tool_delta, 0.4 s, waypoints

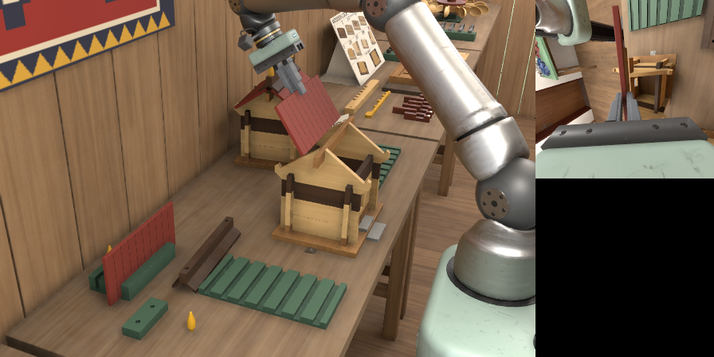R 70 424 1284, 50 83 -22, -77 55 33, 7. Base. Camera 787, 0 45 90, 100 -1 0

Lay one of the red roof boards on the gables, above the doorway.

R427446545516500500493 B500500500
